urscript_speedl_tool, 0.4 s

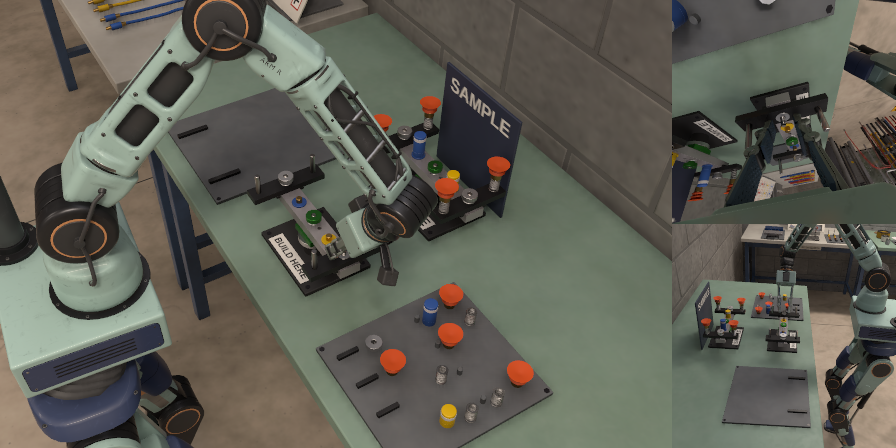R 11 966 890, -29 82 49, -86 0 -51, 33. Base. Camera 1935, 0 72 70, 100 0 0

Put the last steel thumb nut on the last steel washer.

speedl(in_tool([0.034, 0.011, -0.058, -0.03, 0.26, -0.30]), a=5)
rq_move(183)
set_base([0.000, 0.000, 0.000])
